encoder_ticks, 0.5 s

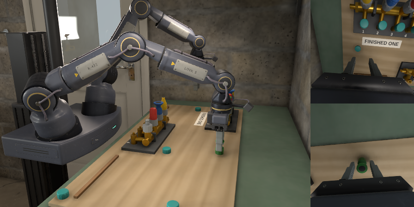R joints -26 73 -23 46 4 68 16, 631 -18 47, 0 0 -100, 1 -100 0, 46. L joints 1 27 -31 86 -4 60 -26, 461 430 144, 0 0 -100, 1 -100 0, 40. Torso joints 511. Base. Camera 715 -909 447, -32 91 -27, 94 33 -3
1748,2877,1781,2577,2089,2827,2226,46,2061,2361,1691,3026,2000,2734,1752,40,511,0,0,2048

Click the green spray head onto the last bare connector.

1751,2888,1783,2579,2090,2813,2226,6,2061,2361,1691,3026,2000,2734,1752,40,511,0,0,2048
